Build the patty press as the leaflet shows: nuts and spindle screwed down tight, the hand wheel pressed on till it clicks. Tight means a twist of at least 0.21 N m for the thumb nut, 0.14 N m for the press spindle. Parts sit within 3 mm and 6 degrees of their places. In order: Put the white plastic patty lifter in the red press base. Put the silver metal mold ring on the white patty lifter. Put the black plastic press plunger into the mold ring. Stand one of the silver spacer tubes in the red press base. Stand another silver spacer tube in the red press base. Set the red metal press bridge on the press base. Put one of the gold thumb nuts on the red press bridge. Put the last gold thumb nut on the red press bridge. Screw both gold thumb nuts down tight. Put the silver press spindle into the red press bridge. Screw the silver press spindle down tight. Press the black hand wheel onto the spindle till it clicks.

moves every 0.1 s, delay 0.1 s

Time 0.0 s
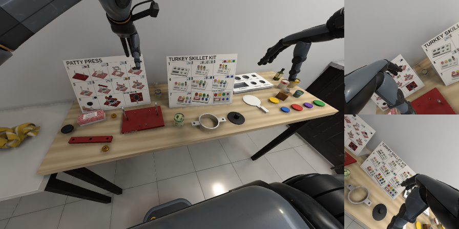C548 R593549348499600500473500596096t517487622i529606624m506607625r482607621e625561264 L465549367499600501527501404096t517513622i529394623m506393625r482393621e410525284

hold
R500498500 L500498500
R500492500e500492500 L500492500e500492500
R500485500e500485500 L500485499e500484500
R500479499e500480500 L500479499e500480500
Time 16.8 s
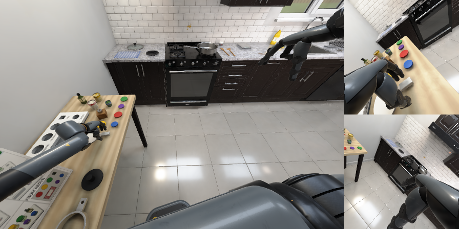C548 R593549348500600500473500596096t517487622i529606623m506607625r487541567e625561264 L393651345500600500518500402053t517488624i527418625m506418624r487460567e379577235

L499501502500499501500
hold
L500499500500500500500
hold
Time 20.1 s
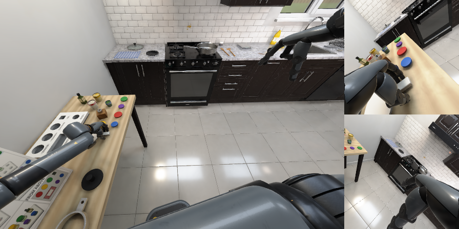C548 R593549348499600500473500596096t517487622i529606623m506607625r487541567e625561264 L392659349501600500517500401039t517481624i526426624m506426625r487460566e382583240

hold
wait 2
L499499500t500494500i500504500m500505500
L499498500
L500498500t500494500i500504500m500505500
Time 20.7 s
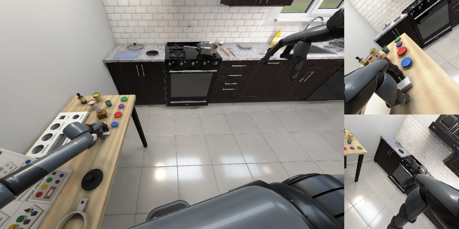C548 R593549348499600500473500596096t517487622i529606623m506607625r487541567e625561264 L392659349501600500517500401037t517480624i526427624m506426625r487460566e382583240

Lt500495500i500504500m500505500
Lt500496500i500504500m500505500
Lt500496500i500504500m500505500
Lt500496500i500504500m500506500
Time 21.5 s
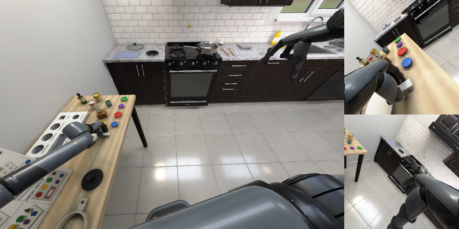C548 R593549348500600500473500596096t517487622i529606623m506607625r487541567e625561264 L392659349501600500517500401022t516474624i525436625m506434625r487460566e382583240

Lt504464486i499514495m500517493
Lt504467486r500500497
Lt504468487i499515495r500500497
L500497500r500500497
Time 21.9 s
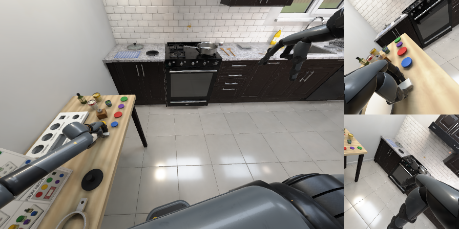C548 R593549348500600500473500596096t517487622i529606623m506607625r487541567e625561264 L392659349501600500517500401018t516470623i525436624m506436624r487460563e382583240

L500482500r500500497
L501464500
L504448500m500518492r500499497
L509439500
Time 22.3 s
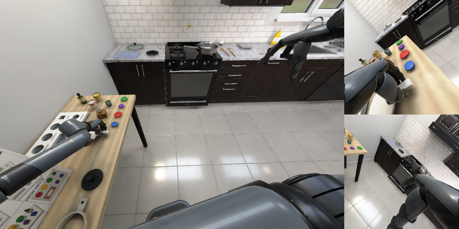C548 R593549348500600499473500596096t517487622i529606623m506607625r487541567e626561264 L392649349501600500517500401018t516470623i525436624m506435625r487460560e379576238

L515436500
L521438500r500499499e493471501
L527440500
L532444500
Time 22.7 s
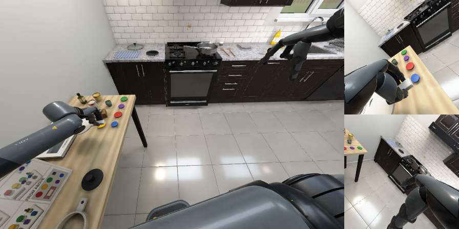C548 R593549348500600500473500596096t517487622i529606623m506607625r487541567e625561264 L398625349501600501517501401018t516470623i525436624m506436625r487459558e376567238

L538448501499501500500
L544452501
L549458501
L553463501
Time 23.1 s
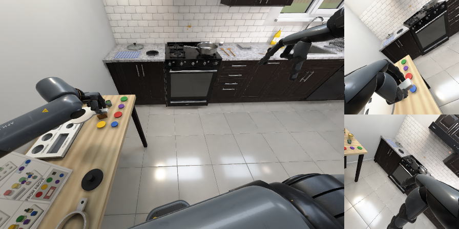C548 R593549348500600500473500596096t517487622i529606623m506607625r487541567e625561264 L417599350501600501517500401018t516470623i525436624m506436625r487458557e378561247

L556469501
L557475501
L548482500e518496534
L535489500e513495523
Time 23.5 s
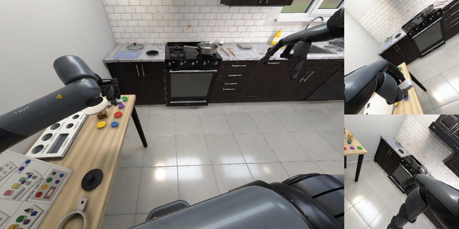C548 R593549348500600500473500596096t517487622i529606623m506607625r487541567e625561264 L441587350501600501517500401018t516470623i525436624m506436625r487458557e384560262

L518495500
hold
hold
hold
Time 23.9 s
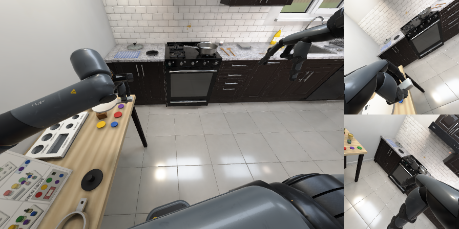C548 R593549348500600500473500596096t517487622i529606623m506607625r487541567e625561264 L448585351501600500517500401018t516470623i525436624m506436625r487458557e386560265

hold
hold
B500500501
B500500506
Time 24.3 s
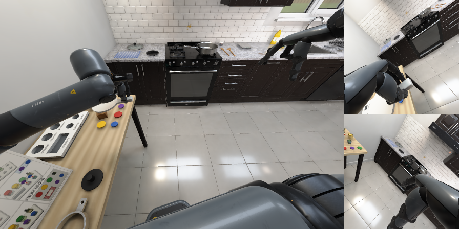C548 R593549348500600500473500596096t517487622i529606623m506607625r487541567e625561264 L448585351501600500517500401018t516470623i525436624m506436625r487458557e386560265

B500500513
B500500521
L498500499 B500500527
R498500500 B500500533
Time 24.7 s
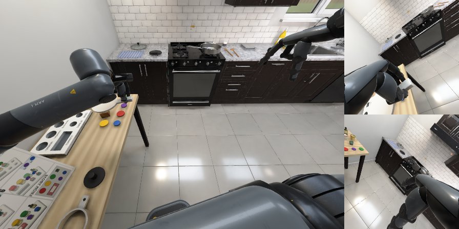C548 R593549348499600500473500596096t517487622i529606623m506607625r487541567e625561264 L448585351501600500517500401018t516470623i525436624m506436625r487458557e386560265

B500500539
R499499500 B500500545
B500500550
B500500555
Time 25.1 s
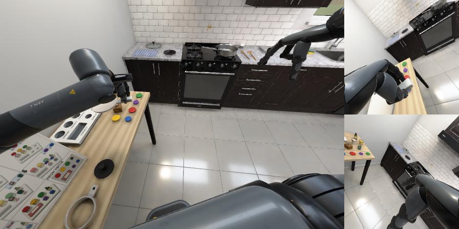C548 R593549348499600500473500596096t517487622i529606623m506607625r487541567e625561264 L447585350501600500517500401018t516470623i525436624m506436625r487458557e386560265

R499500500 B500500560
B500500565
L499499499500500501500t505469487m500519491r500499499 B500500569
B500500572
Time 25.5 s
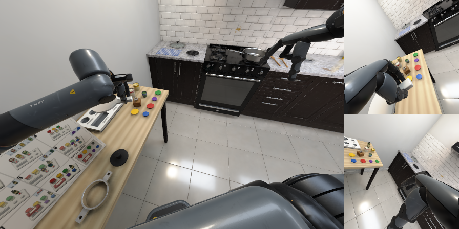C548 R593549349499600499473500596096t517487622i529606623m506607625r487541567e624560267 L447585350501600500517500401018t516470623i525436624m506436625r487458557e385559262

B499500576
B499500579
R499499499 B500500581
L499500499 B500500583
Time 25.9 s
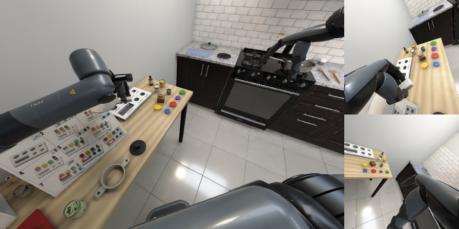C548 R593549348499600499473500596096t517487622i529606623m506607625r487541567e625560264 L447585350500600500517500401018t517470623i525436624m506436625r486457556e386559265

L499500500 B500500584
B500500585
B500500585
B500500585
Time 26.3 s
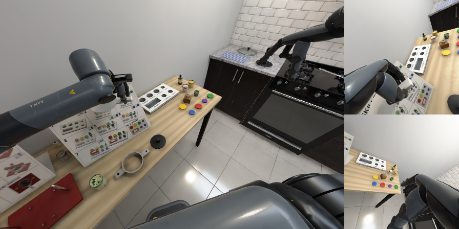C548 R593549349499600499473500596096t517487622i529606623m506607625r487541567e625560264 L447585350500600500517500401018t517470623i525436624m506436625r486457556e386559265

B500500583
B500500582
B500500579
B499500577
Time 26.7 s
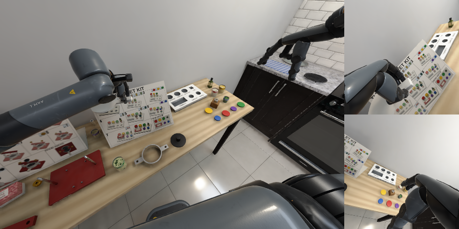C548 R593549349500600499473500596096t517487622i529606623m506607625r487541567e625560264 L447585350500600500517500401018t517470623i525436624m506436625r486457556e386559265

B499500573
B500500570
R501500499 B500500566
B500500562
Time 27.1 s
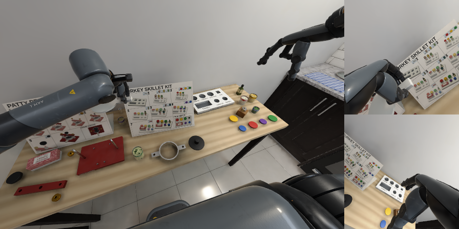C548 R593549349500600499473500596096t517487622i529606623m506607625r487541567e624560267 L447585350500600500517500401018t517470623i525436624m506436625r486457556e385559262

B500500556
B500500551
L501499499 B500500546
B500500540
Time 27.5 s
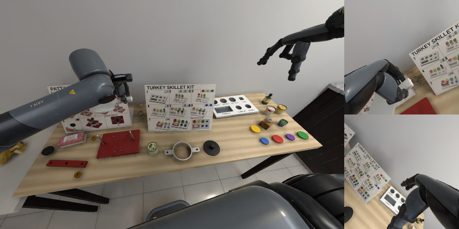C548 R593549349500600499473500596096t517487622i529606623m506607625r487541567e625560264 L447585350500600500517500401018t517470623i525436624m506436625r486457556e386559265

R501500499 L501499500 B500500533
R501500499 B500500527
L502500500 B500500521
R501500499 Lt503469487m500519490 B500500515
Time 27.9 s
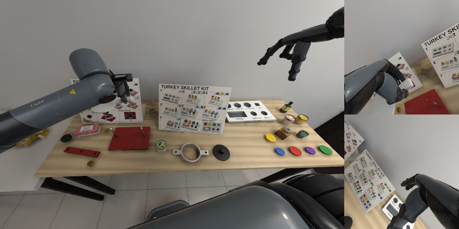C548 R593549348500600499473500596096t517487622i529606623m506607625r487541567e625560265 L447585350500600500517500401018t517470623i525436624m506436625r486457556e386560264

R502500499 L501499500 B500500508
hold
hold
R496503514500498500500 L499502494500509501500 B500500500
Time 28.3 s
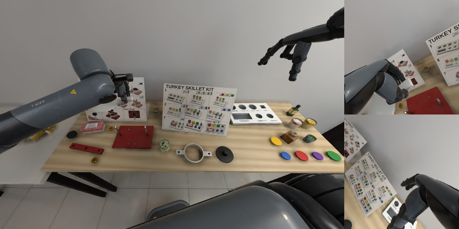C548 R594549348500600500473500596096t517487622i529606623m506607625r487541567e625561264 L448585351500600500517500401017t517470623i525436624m506436625r486457556e386560265

R491507529500495500500 L497505489500519501500
R485509540500494500500 L495509485500526500500
R482511547500493500500 L494511483501530500500
R482512550501492500500 L494514481501532500500
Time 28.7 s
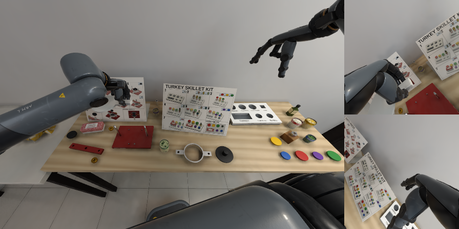C548 R590552359500600499468501595096t517487622i529606623m506607625r487541567e624554268 L447587346500600500492500400017t517470623i525436624m506436625r486457556e382560258

R483513550501492500500 L495516481500532500500
R486512544501493501500 L495519481500532500500
R491509539501494501500e462425512 L495521481501532500500
R491507538502495500500e452439522 L495524481501532500500
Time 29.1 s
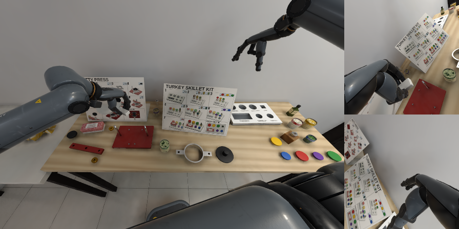C548 R582557382500600498455502590096t517487622i529606623m506607625r487541567e612519277 L444596337500600501441500419017t517470623i525436624m506436625r486457556e377560245

R486509539502495500500 L494527481501531501500
R487508536502495501500 L494534482500531501500
R490508529501496501500e477502527 L496540483500532500500e502512500
R495505517e489505516 L497549483500531500500
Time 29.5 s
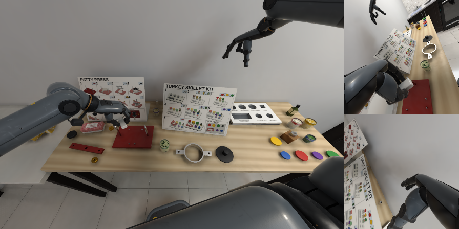C548 R578560396500600499449501586096t517487622i529606623m506607625r487541567e598511288 L443607330500600501413501450017t517470623i525436624m506436625r486457556e377563242

L497556484501528501500
L498561486501522501500
L498561489500516500500
L498552494500509500500
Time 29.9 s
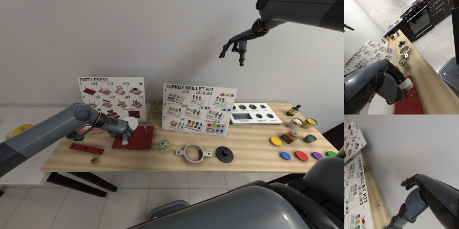C548 R577561400500600500448500585096t517487622i529606623m506607625r487541567e595512292 L441632323501600501400501490017t517470623i525436624m506436625r486457556e379573244

L499538499501504501500
L500520500
hold
L501499499
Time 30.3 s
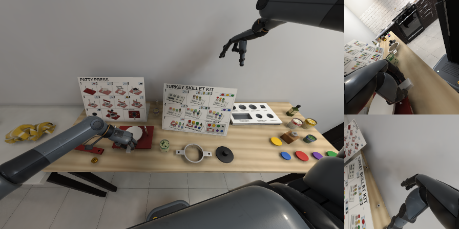C548 R577561400500600500448500585096t517487622i529606623m506607625r487541567e595512292 L441649321501600501400501499017t517470623i525436624m506436625r486457556e383581245

hold
hold
hold
L499500500501501500500
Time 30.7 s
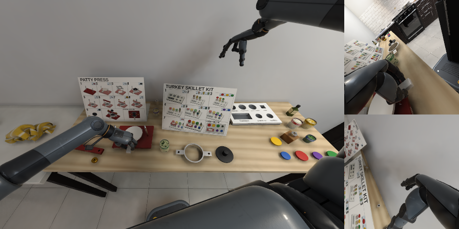C548 R577561400500600500448500585096t517487622i529606623m506607625r487541567e595512292 L441649321501600501400501499017t517470623i525436624m506436625r486457556e383581245

L497501500502503499500
L497502499502504499500
L498503499
L499505500t503470488i499514495
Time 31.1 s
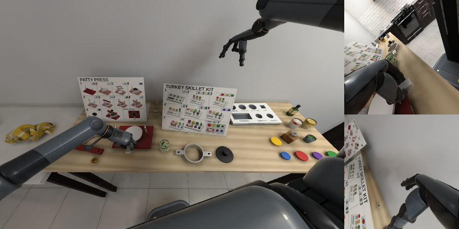C548 R577561400500600500448500585096t517487622i529606623m506607625r487541567e595512292 L440649321502600503400502503017t517470623i525436624m506436625r486457556e383581245

L500505500
L500505500
L500505500
L500505499
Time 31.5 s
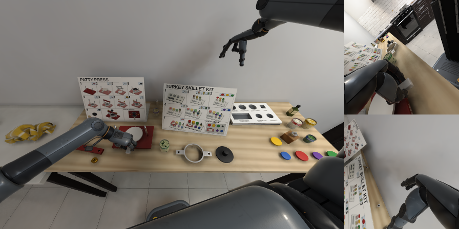C548 R577561400500600500448500585096t517487622i529606623m506607625r487541567e595512292 L440652321502600503400502504017t517470623i525436624m506436624r486457556e383582245

L500505499
L500505500
L500505500
L500504500
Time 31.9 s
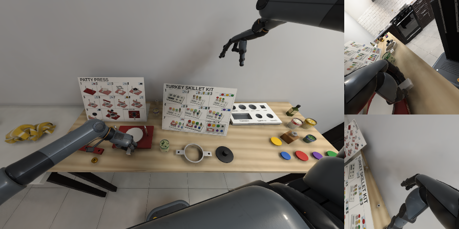C548 R577561400500600500448500585096t517487622i529606623m506607625r487541567e595512292 L440654321502600503400502504017t517470623i525436624m506436624r486457556e384583245

L500499500
hold
hold
hold
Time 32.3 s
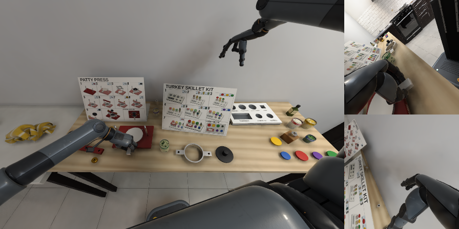C548 R577561400500600500448500585096t517487622i529606623m506607625r487541567e595512292 L440654321502600503400502504017t517470623i525436624m506437624r486457556e384583245

hold
hold
Lt501479493i499509497m500513494
Lt500495499i500502500m500503499
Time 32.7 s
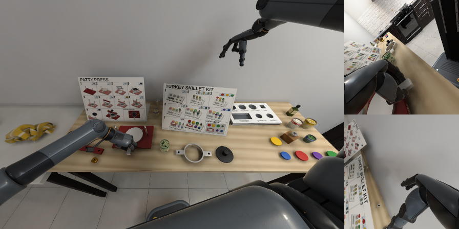C548 R577561400500600500448500585096t517487622i529606623m506607625r487541567e595512292 L440654321502600503400502504018t517471623i525436624m506437624r486457556e384583245

Lt500501500i500499500m500499500
Lt500501500i500498500m500499500
Lt500501500i500498500m500499500
Lt500502500i500498500m500498500
Lt500507499i501493500m500493499r500501502
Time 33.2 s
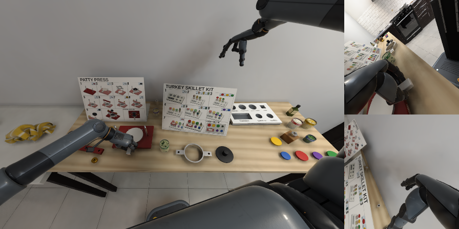C548 R577561400500600500448500585096t517487622i529606623m506607625r487541567e595512292 L440654321502600503400501504022t517473624i525434624m506434625r486457556e384583245

Lt500510499i501491500m500490499r500501505
L500500500t500507500i501494500m500493500r500500506
Lr500501505
Lr500501505
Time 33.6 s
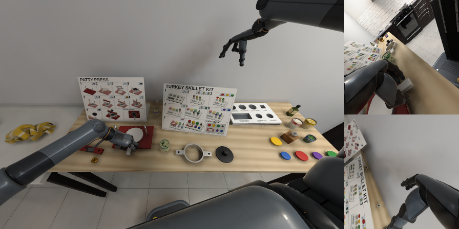C548 R577561400500600500448500585096t517487622i529606623m506607625r487541567e595512292 L440654321502600503400502504040t516482623i526426624m506425624r487458561e384583245

hold
Lr500501503
hold
hold
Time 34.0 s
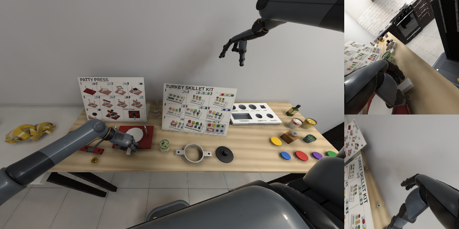C548 R577561400500600500448500585096t517487622i529606623m506607625r487541567e595512292 L440654321502600503400502504040t516482623i526426624m506425624r487459566e384583245

L502484500500499500500t501498500
L508468500500497501500t501494500i500502500m500502500r500500499
L527467502500490502500t500499500i500501500m500501500r500500501
L547475503499483502500
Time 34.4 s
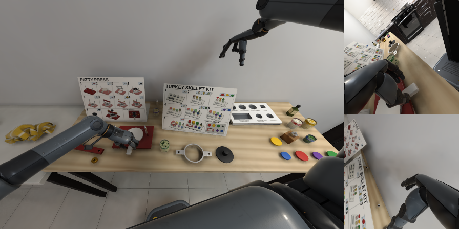C548 R577561400500600500448500585096t517487622i529606623m506607625r487541567e595512292 L443646322500600503400500499036t517479624i526426624m506426624r487460566e383580245

L556482504498480502500r500500501
L559488505498479502500
L559493505499479502500
L560495505499478502500
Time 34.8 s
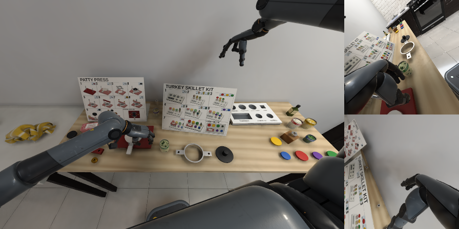C548 R577561400500600500448500585096t517487622i529606623m506607625r487541567e595512292 L467639324495600500405496469038t517481624i526427624m506426624r487460567e386583251

L561497505498477502500
L562499505498477502500
L562502505498478502500
L562504506498478502500
